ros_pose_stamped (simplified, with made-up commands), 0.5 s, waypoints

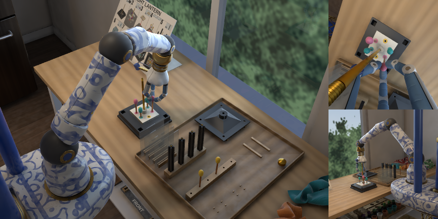R 516 152 123, -16 10 -98, 99 1 -16, 11, tips 0 -13 146, 12 7 147, -12 7 147. Base. Camera -152 -791 1135, 45 58 -68, 79 -61 0
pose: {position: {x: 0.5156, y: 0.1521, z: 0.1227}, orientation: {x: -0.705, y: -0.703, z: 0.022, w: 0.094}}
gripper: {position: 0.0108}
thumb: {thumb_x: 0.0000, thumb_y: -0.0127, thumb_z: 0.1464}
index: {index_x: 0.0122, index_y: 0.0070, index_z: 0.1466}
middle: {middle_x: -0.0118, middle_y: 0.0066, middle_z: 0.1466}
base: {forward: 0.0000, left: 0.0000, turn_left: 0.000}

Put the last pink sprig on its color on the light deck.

pose: {position: {x: 0.5131, y: 0.1539, z: 0.1158}, orientation: {x: -0.705, y: -0.703, z: 0.021, w: 0.094}}
gripper: {position: 0.0000}
thumb: {thumb_x: 0.0000, thumb_y: -0.0063, thumb_z: 0.1428}
index: {index_x: 0.0028, index_y: 0.0016, index_z: 0.1410}
middle: {middle_x: -0.0013, middle_y: 0.0018, middle_z: 0.1409}
base: {forward: 0.0000, left: 0.0001, turn_left: 0.000}
